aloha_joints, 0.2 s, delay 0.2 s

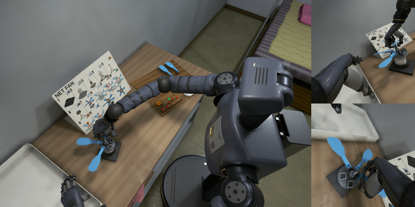R joints 60 20 -63 79 43 -72 36, 634 -53 123, -12 0 -99, 96 27 -11, 2, tips 18 34 106, 20 57 108, 7 45 62, -10 42 56, -22 42 51. L joints 48 41 -46 64 120 -46 -56, 668 213 151, 16 -54 -82, -67 55 -50, 96, tips 15 12 123, 21 -106 124, 4 -106 125, -13 -107 122, -28 -104 102. Torso joints 723. Base. Camera 358 361 1088, 2 -57 -82, -99 -11 5
[0.835, 0.715, -0.801, 1.114, 2.100, -0.811, -0.975, 1.00, 0.015, 0.012, 0.123, 0.021, -0.106, 0.124, 0.004, -0.106, 0.125, -0.013, -0.107, 0.122, -0.028, -0.104, 0.102, 1.051, 0.349, -1.106, 1.378, 0.754, -1.258, 0.633, 0.03, 0.018, 0.034, 0.106, 0.020, 0.057, 0.108, 0.007, 0.045, 0.062, -0.010, 0.042, 0.056, -0.022, 0.042, 0.051, 0.723, 0.000, 0.000, 0.000]

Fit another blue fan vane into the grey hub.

[0.835, 0.714, -0.801, 1.112, 2.100, -0.812, -0.976, 1.00, 0.015, 0.012, 0.123, 0.021, -0.106, 0.124, 0.004, -0.106, 0.125, -0.013, -0.107, 0.122, -0.028, -0.104, 0.102, 1.023, 0.369, -1.161, 1.487, 0.565, -1.246, 0.729, 0.01, 0.019, 0.043, 0.102, 0.020, 0.047, 0.103, 0.007, 0.045, 0.062, -0.010, 0.042, 0.056, -0.021, 0.041, 0.051, 0.723, 0.000, 0.000, 0.000]
